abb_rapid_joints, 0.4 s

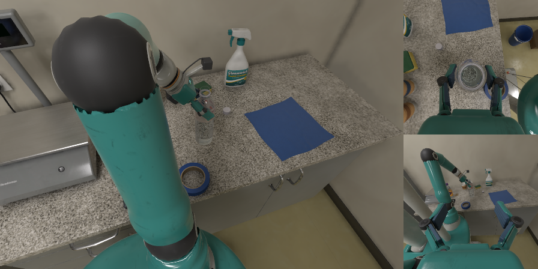R joints 9 -9 111 61 95 82, 311 -111 456, -6 99 -12, 99 5 -12, 96. L joints 80 -13 120 42 59 68, 242 503 210, 61 -6 -79, -11 -99 -1, 58. Torso joints 588. Camera 84 72 659, 20 59 -78, 95 -32 0
T_ROB_R: MoveAbsJ [8.6,-9.1,111.3,60.8,95.4,81.8], vmax, fine, tool0;
T_ROB_R: g_MoveTo 96.0;
T_ROB_L: MoveAbsJ [80.4,-13.4,120.2,41.5,58.9,68.4], vmax, fine, tool0;
T_ROB_L: g_MoveTo 58.3;
Set_torso [588.4];

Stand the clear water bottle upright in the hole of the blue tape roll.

T_ROB_R: MoveAbsJ [8.6,-9.1,111.3,60.8,95.3,81.8], vmax, fine, tool0;
T_ROB_L: MoveAbsJ [85.3,-16.1,123.3,39.0,67.2,58.0], vmax, fine, tool0;
T_ROB_L: g_MoveTo 49.0;
